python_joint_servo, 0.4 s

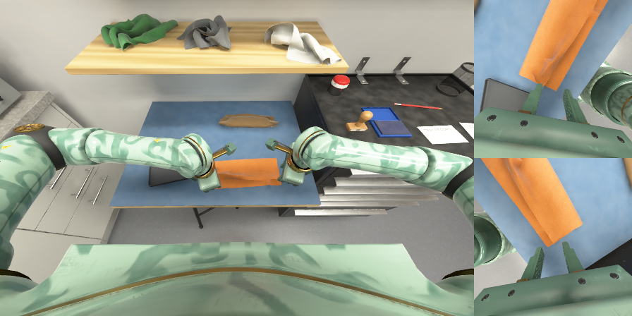R joints 60 47 -79 130 82 -105 40, 368 -155 902, 21 7 -97, 94 -30 18, 37. L joints 72 33 -94 128 81 -100 56, 350 72 904, 22 -12 -97, -93 -32 -17, 41. Torso joints 359. Base. Head 0 58. Camera 127 0 1381, 53 0 -85, 0 -100 0
right.servo_j([1.042, 0.817, -1.386, 2.273, 1.439, -1.833, 0.707])
right.gripper.move(0.037)
left.servo_j([1.256, 0.572, -1.649, 2.234, 1.416, -1.751, 0.975])
left.gripper.move(0.041)
torso.move(0.359)
base.move(0.000, 0.000, 0.000)
head.move(-0.001, 1.013)

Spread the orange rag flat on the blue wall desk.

right.servo_j([1.082, 0.750, -1.401, 2.142, 1.580, -1.850, 0.507])
right.gripper.move(0.033)
left.servo_j([1.297, 0.539, -1.639, 2.092, 1.586, -1.734, 0.697])
